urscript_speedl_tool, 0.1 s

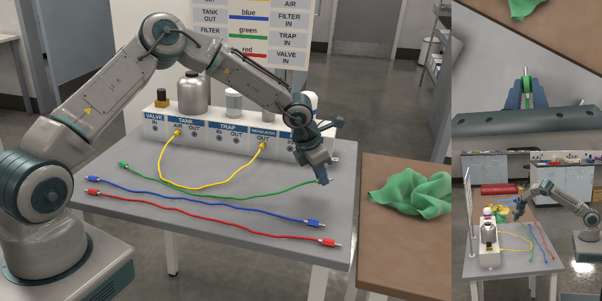R 263 541 883, 40 91 11, 25 1 -97, 16. Base. Camera 1450, 0 46 89, 100 -1 0

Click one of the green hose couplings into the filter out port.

speedl(in_tool([0.015, -0.076, -0.019, 0.28, 0.00, -0.63]), a=5)
rq_move(254)
set_base([0.000, 0.000, 0.00])
